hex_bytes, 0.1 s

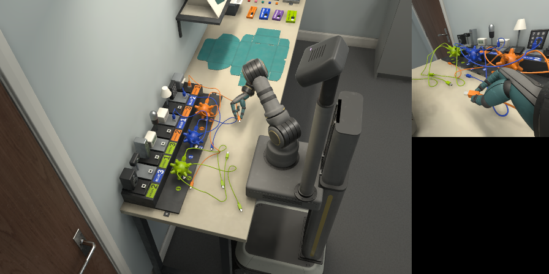R 59 1415 1296, 3 63 -77, -100 1 -3, 2, tips 12 29 105, 13 49 106, 5 38 53. Base. Camera 1491, -5 77 64, 100 7 0

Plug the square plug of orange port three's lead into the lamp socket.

8D084E72A7AD76593CFFF800800800800800800800800800800800800
